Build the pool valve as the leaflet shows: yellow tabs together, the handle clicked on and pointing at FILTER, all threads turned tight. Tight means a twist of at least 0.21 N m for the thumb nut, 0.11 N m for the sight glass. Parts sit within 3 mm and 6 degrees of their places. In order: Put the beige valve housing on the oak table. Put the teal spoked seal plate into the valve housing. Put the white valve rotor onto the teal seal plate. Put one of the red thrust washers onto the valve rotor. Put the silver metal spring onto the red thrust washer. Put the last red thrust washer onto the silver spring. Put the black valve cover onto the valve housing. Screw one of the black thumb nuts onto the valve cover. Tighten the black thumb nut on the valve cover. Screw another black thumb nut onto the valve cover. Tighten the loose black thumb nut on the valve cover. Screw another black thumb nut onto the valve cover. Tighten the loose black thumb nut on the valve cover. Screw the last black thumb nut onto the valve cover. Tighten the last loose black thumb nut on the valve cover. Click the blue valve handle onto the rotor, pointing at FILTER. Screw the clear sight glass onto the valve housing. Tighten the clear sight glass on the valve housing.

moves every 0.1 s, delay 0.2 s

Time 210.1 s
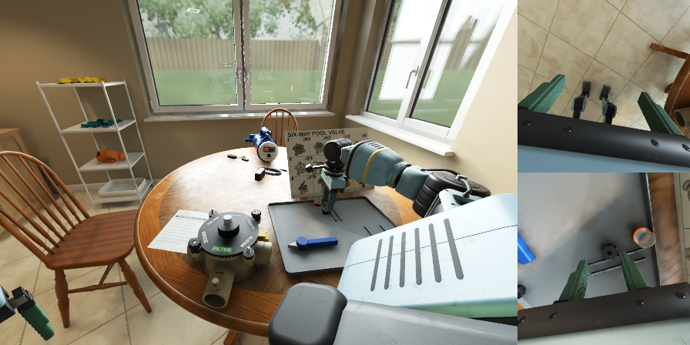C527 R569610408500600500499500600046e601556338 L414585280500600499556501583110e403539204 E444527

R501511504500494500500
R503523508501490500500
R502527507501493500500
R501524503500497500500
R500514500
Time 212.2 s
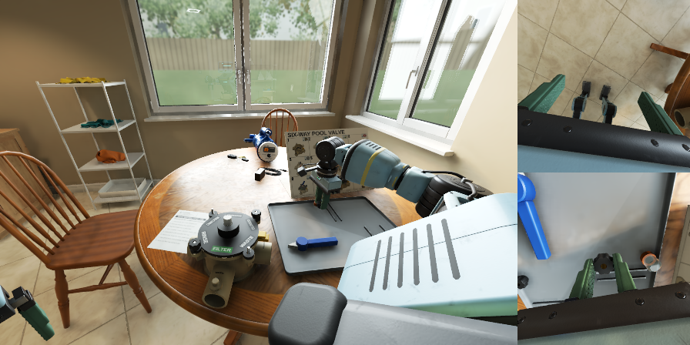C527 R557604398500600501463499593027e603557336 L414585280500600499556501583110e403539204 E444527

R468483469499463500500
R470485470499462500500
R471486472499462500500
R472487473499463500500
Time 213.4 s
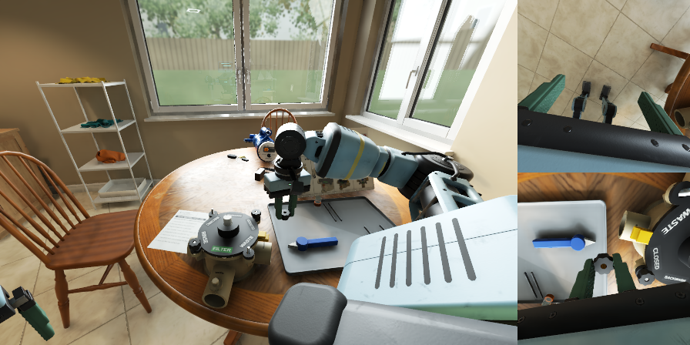C527 R518586360501600501410501456027e592545345 L414585280500600499556501583110e403539204 E444527

R463490464499475501500e468474512
R465492466500482500500e466477511
R472496472500490500500e471482508
R480498480499496501500e480487504
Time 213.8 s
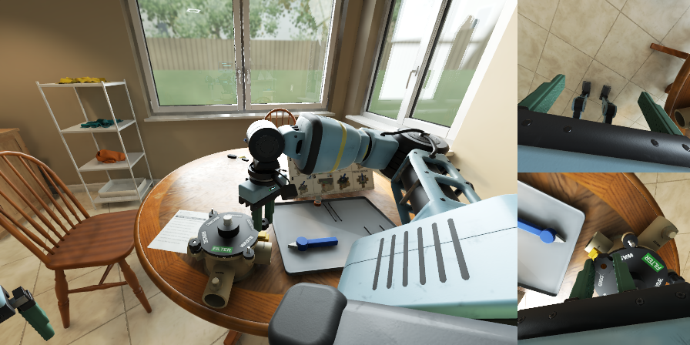C527 R502582345501600500433501425027e578534351 L414585280500600499556501583110e403539204 E444527

R489499490499499501500e490493502
Re496496500
R500500500500500500500
hold
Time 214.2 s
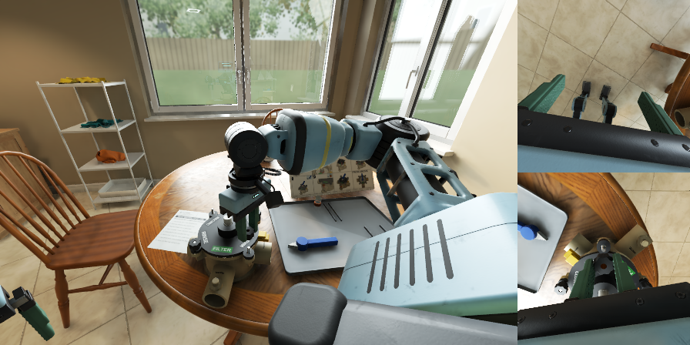C527 R497582339500600500436500423027e572530352 L414585280500600499556501583110e403539204 E444527

R500501500
R501510500500499500500
R501519500
R501519500500499500500
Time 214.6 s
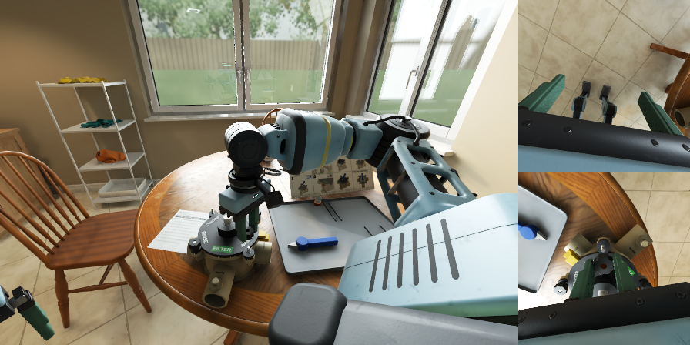C527 R497583339501600500437500422027e573530352 L414585280500600499557501583110e403539204 E444527

R501515500
R501511500
R500510500
R500510500
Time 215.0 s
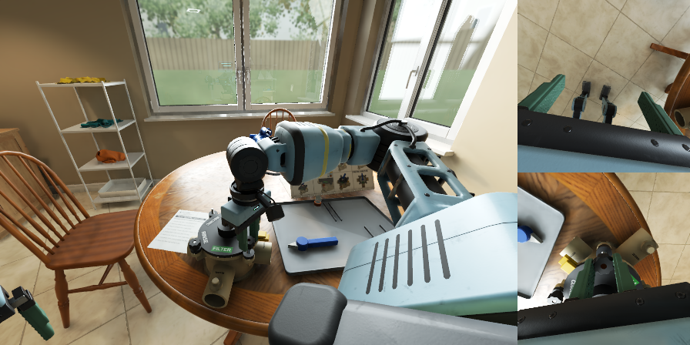C527 R497590339500600500438500422027e573532352 L414585280500600499556501583110e403539205 E444527

R500511500500503500500
R500506500500521500500
R500502500500541500500
R501502501500550500500e500502500
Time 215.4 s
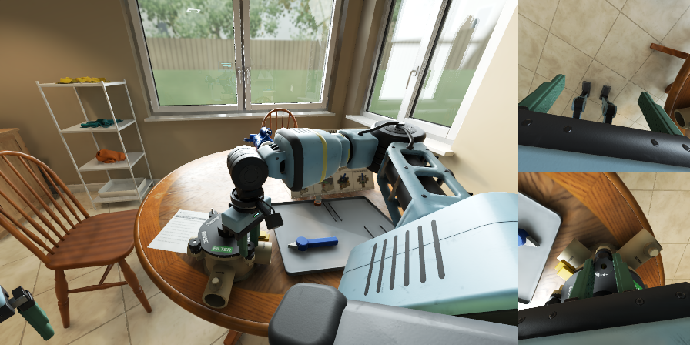C527 R497593339500600500423500436027e573533352 L414585280500600499556501583110e403539205 E444527

R501502500500552500500
R500502500500553500500
R500502500500553500500
R500502500500553500500e499501500
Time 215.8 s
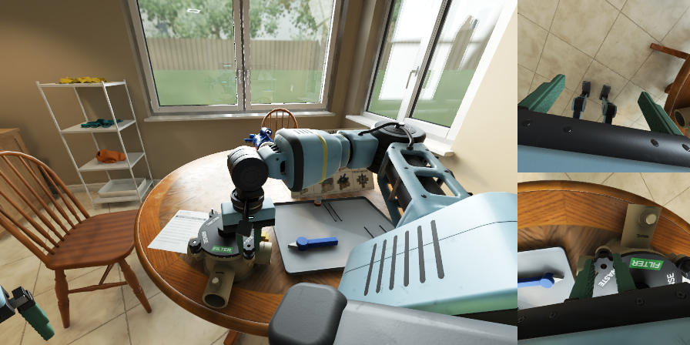C527 R497593339500600500400500508027e573532352 L414585280500600499556501583110e403539205 E444527

R500502501500552500500
R500502501500552500500
R500502501500553500500
R500502501500553500500e500503501
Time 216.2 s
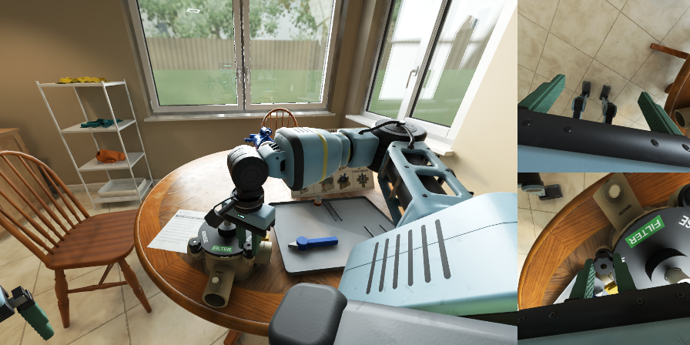C527 R497593339500600500427500568027e573532352 L414585280500600499556501583110e403539205 E444527

R500502501500553500500
R500502501500553500500
R500502501500553500500
R500502501500552500500
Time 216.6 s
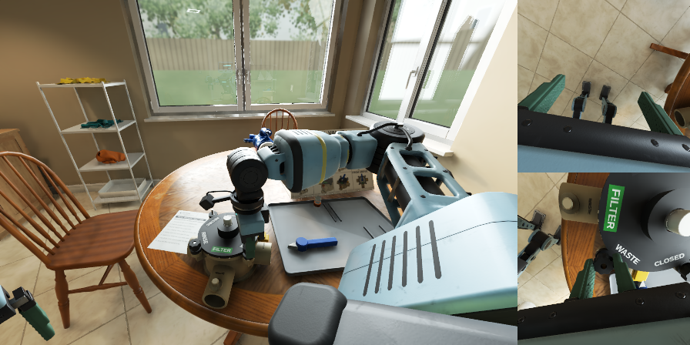C527 R497594339501600500506500600027e572533353 L414586280500600499556501583110e403539205 E444527

R500502501500552500500
R500502501500553501500
R500502501500553500500e501501500
R500502501500553500500
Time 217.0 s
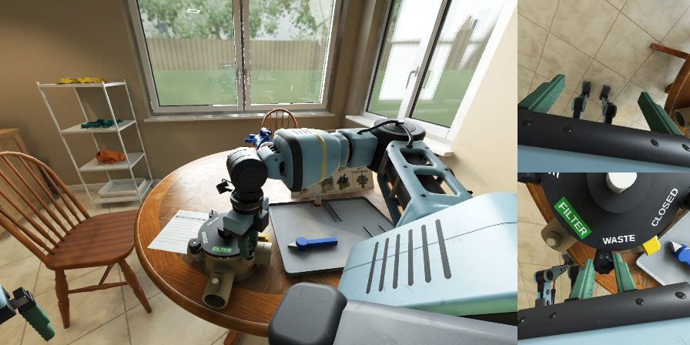C527 R497594339500600500567500574027e572531352 L414586280500600499556501583110e403539205 E444527

R500502501500552501500
R500501501500552500500
R500501501500553500500e500501500
R500501501500553501500
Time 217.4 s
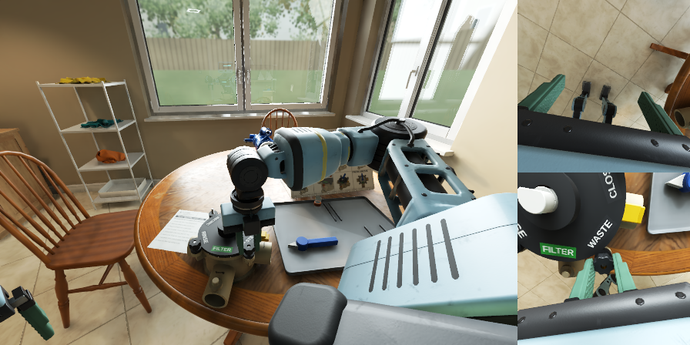C527 R497593339501600500600499506027e572530352 L414585280500600499556501583110e403539205 E444527

R501501501500553500500
R501501501500552500500
R501501501500549500500e500501500
R501501501500531500500
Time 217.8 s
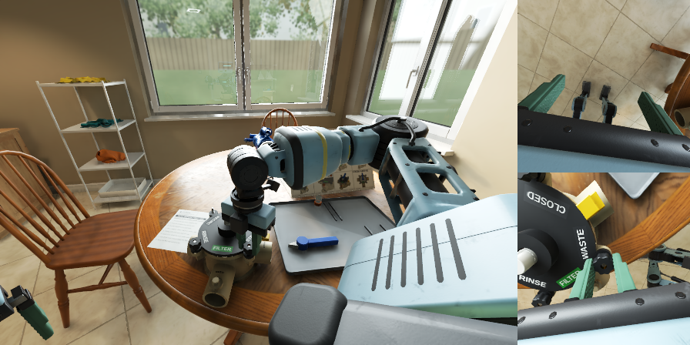C527 R497593339501600500569499428027e573530352 L414585280500600499556500583110e403538205 E444527

R501501501500512500500
hold
hold
R501501501500500500510
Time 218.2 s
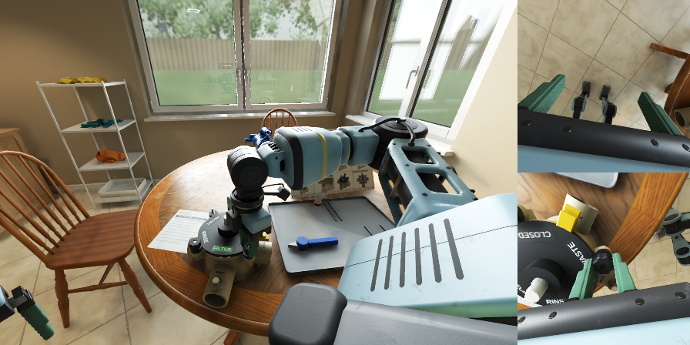C527 R497593339500600500554499416027e573530352 L414585280500600499556501583110e403539205 E444527

hold
hold
hold
R499500500500496500500
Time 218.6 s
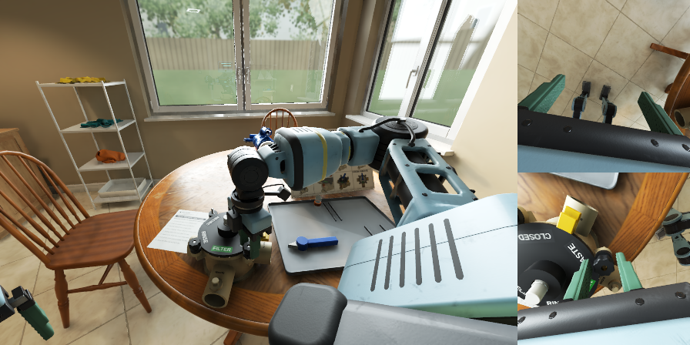C527 R497594339501600499554499416037e573530352 L414585280500600499556501583110e403539204 E444527

R500500500500477500500
R500500500500457500500
R500500500500447500500
R500500500500445500500e500504501
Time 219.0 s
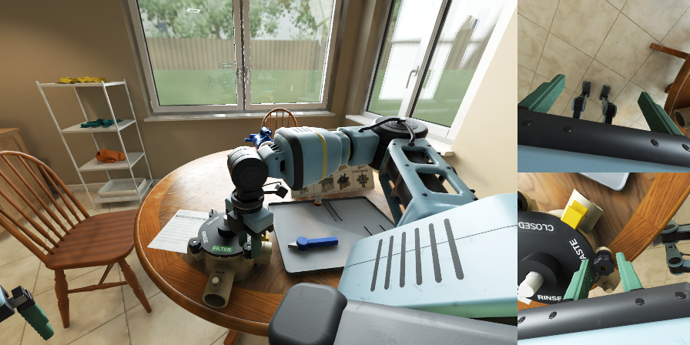C527 R497594339501600500579499438037e573530352 L414585280500600499556501583110e403539204 E444527

R500500500500445500500
R500500500500445500500
R500500500500445500500
R500500500500445500500
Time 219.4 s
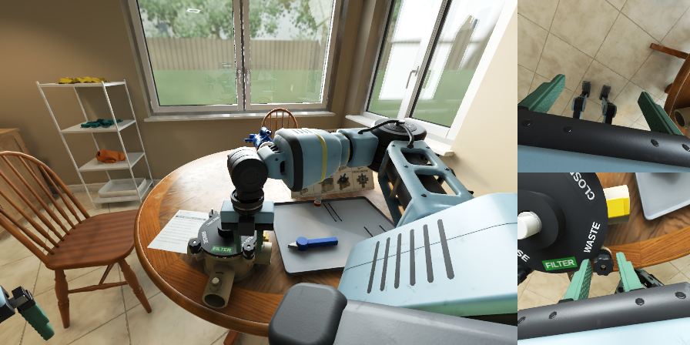C527 R497594339501600500599500516037e573531352 L414585280500600499556501583110e403539204 E444527

R500500500500445500500e501504501
R500499500500444500500
R500500500500445500500
R500500500500445500500
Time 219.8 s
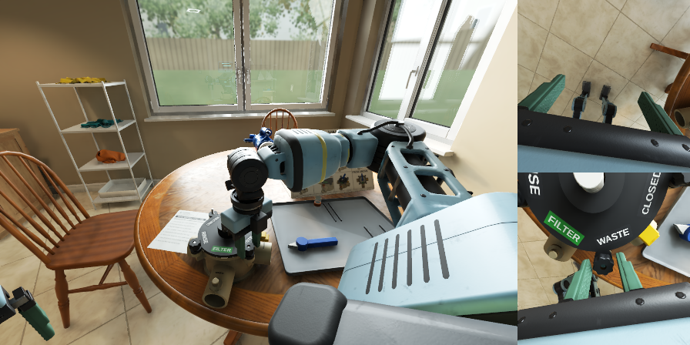C527 R497594339500600500546500589037e573533352 L414586280500600499556501583110e403539204 E444527

R500500500500445500500
R500500500500445500500
R500500500500445500500e499502500
R500500500500445500500
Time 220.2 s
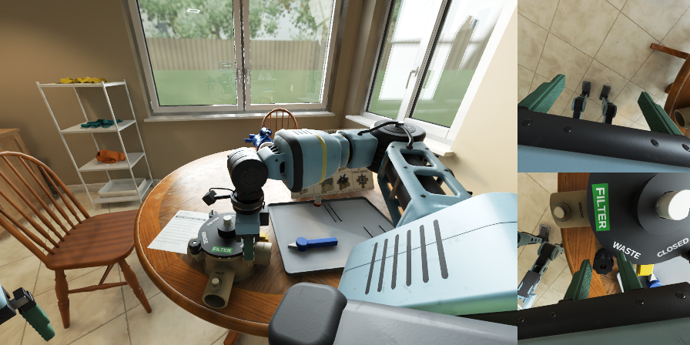C527 R497594339500600500477501597037e573532352 L414586280500600499556501583110e403539204 E444527

R500500500500444500500
R500499500501445500500
R500500500501445500500e501504501
R500500500500445500500
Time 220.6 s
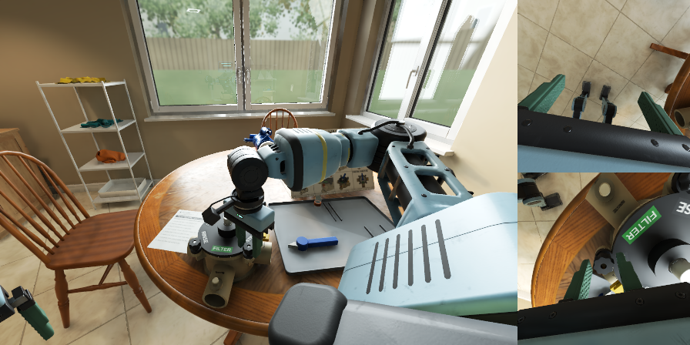C527 R497593339501600500413501549037e573532352 L414585280500600499556501583110e403539204 E444527

R500500501500445500500
R500500500500444500500
R500500500500445500500
R500500500500445500500
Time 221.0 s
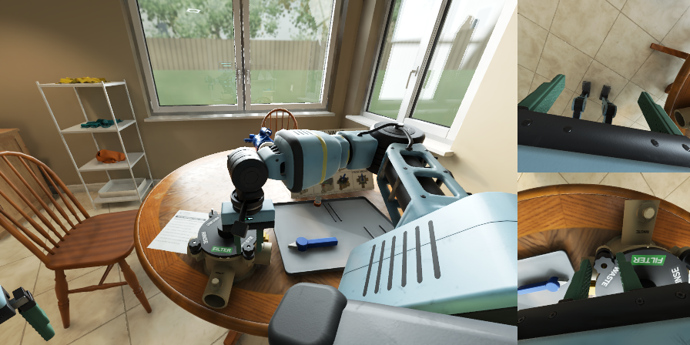C527 R497594339500600500405500469037e573533352 L414586280500600499556501583110e403539204 E444527

R500500500500445500500e499502500
R500500500500448500500
R500500500500467500500
R500499500500488500500
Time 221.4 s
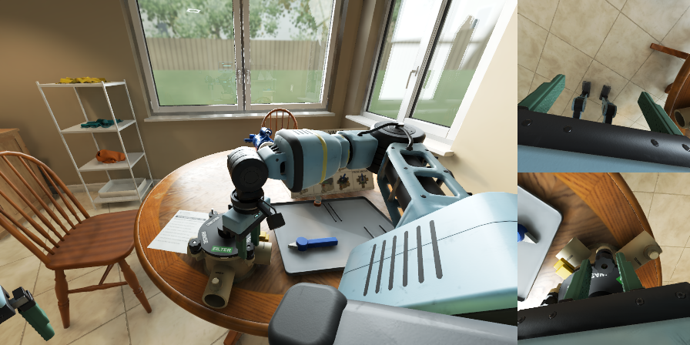C527 R497594339500600500456500410037e573533352 L414585280500600499556501583110e403539204 E444527

hold
hold
R500500500500500500462
hold
hold
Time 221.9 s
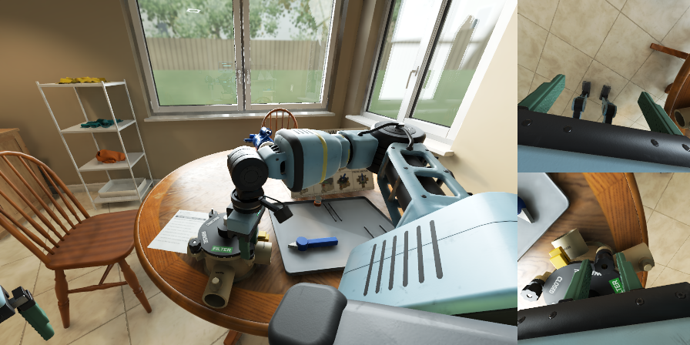C527 R497593339500600500466500406030e573533352 L414585280500600499556501583110e403539204 E444527

hold
R500500501500504500500
R500500501500523500500
R500500501500544500500e500501500
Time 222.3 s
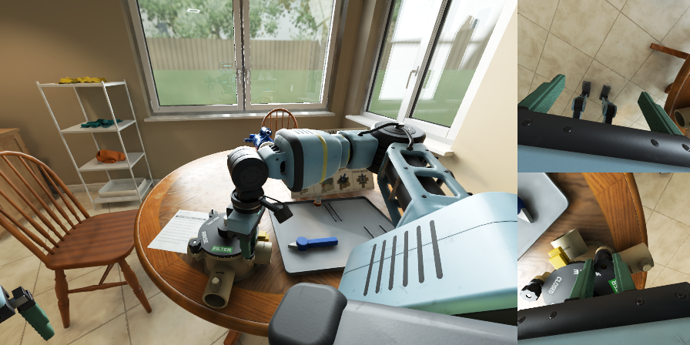C527 R497594339500600499466500406027e573533352 L414585280500600499556501583110e403539204 E444527

R500500501500555500500
R500500501500557500500
R500500501500557500500
R500500501500556500500e499500500
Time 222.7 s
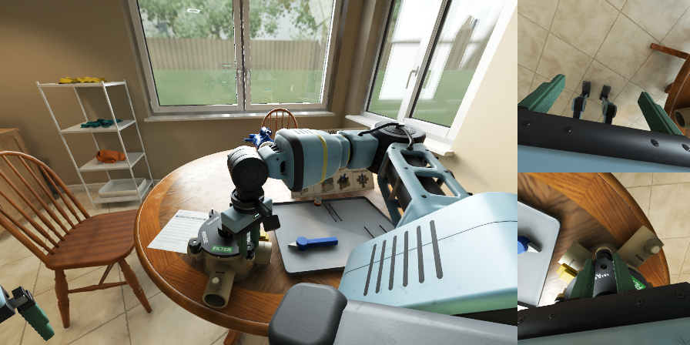C527 R497593339500600500417500445027e573533352 L414585280500600499556501583110e403539205 E444527

R500500501500556500500
R500500501500557500500
R500500501500557500500e500500500
R500500501500556500500
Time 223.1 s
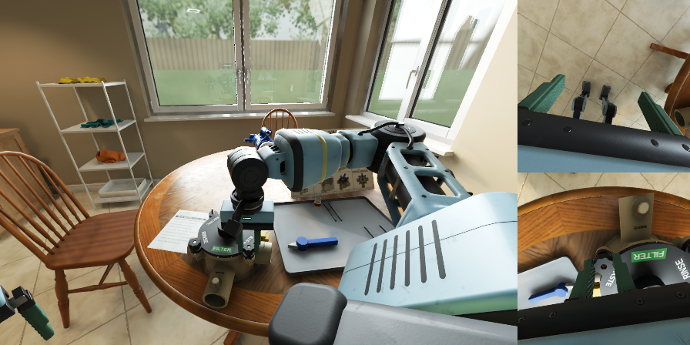C527 R497594339500600500406500534027e573532352 L414585280500600499556501583110e403539205 E444527

R501500501500557500500
R501500501500557500500
R501500501500556500500e501501500
R501500501500556500500
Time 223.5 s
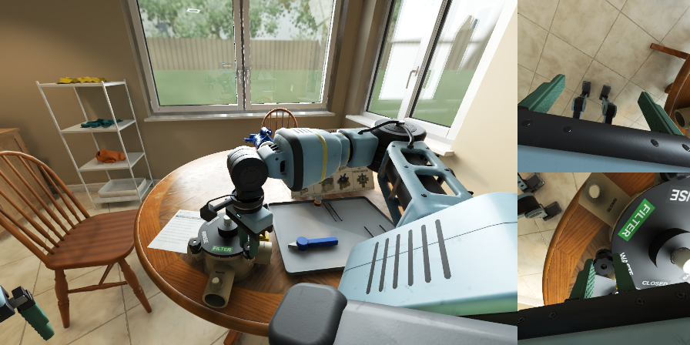C527 R497593339500600500462500593027e573531352 L414585280500600499556501583110e403539205 E444527

R501500501500557500500
R501500501500557500500
R501500501500556500500e501501500
R501500501500556500500
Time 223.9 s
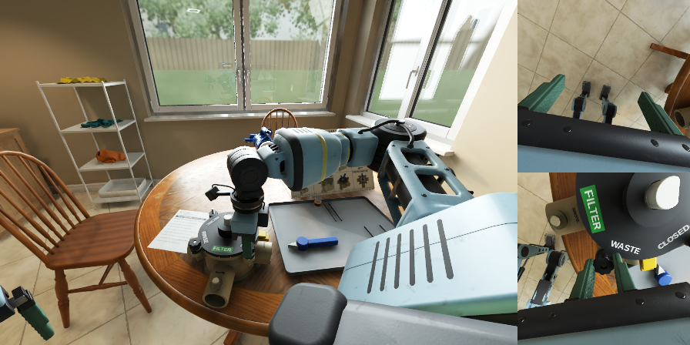C527 R497594339501600500534500594027e573531352 L414585280500600499556501583110e403539205 E444527

R501500501500557500500
R501500501500556500500e501501500
R500500501500556500500
R500500500500557500500
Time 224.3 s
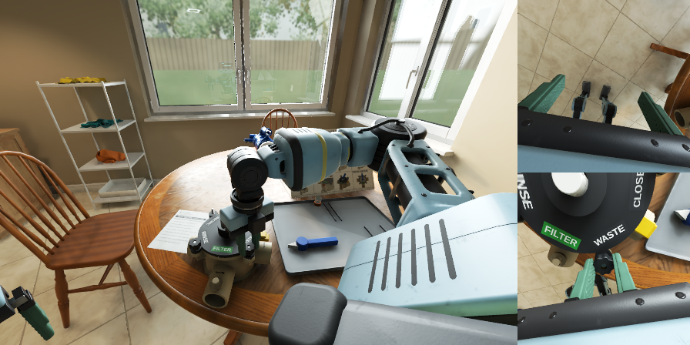C527 R497594339500600500592500538027e573531352 L414585280500600499556501583110e403539205 E444527

R500500500500557500500
R500500500500556500500e500500500
R500500501500556500500
R500500501500552500500
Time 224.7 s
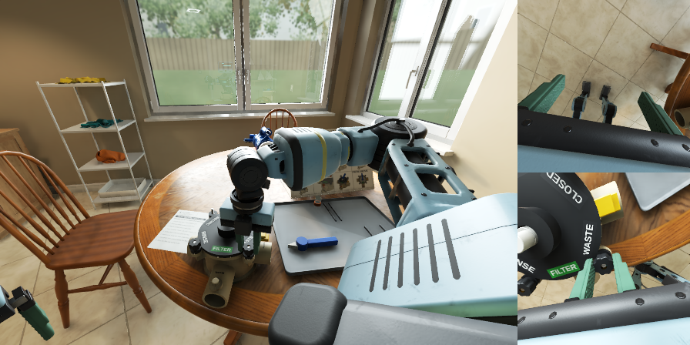C527 R497594339501600500590499457027e573531352 L414585280500600499556501583110e403539204 E444527

R500500501500533500500
R500500501500512500500
hold
hold
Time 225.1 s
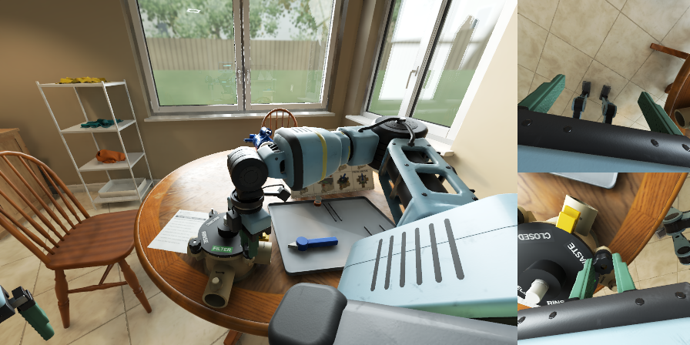C527 R497594339500600500550499414027e573530352 L414585280500600499556501583110e403539205 E444527

R500500501500500500510
hold
hold
R500500499500499500500
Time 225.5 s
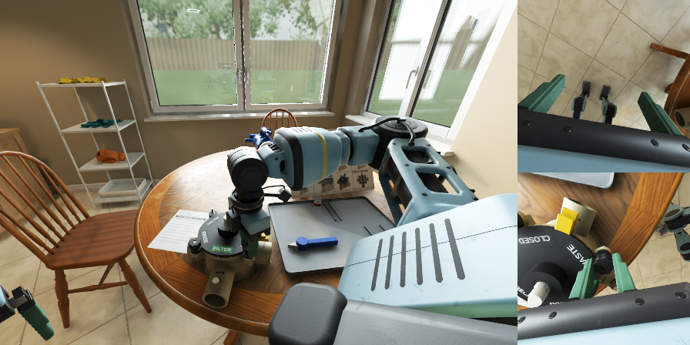C527 R497594339500600500549500413037e573530352 L414585280500600499556501583110e403539204 E444527

R500500499500496500500
R500500500500478500500
R500500500500458500500e501505501
R500500500500449500500
